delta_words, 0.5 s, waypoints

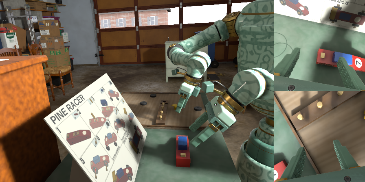R 172 357 867, -31 94 14, 48 3 88, 56. L 152 318 558, -66 74 14, 20 -1 98, 76. Base. Camera 1175, -2 30 95, 100 6 0

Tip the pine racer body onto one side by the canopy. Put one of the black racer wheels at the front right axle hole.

R right 83 down 10 away 88 cw 11 tipright 2 L right 5 down 37 away 81 tipaway 0 B500500500
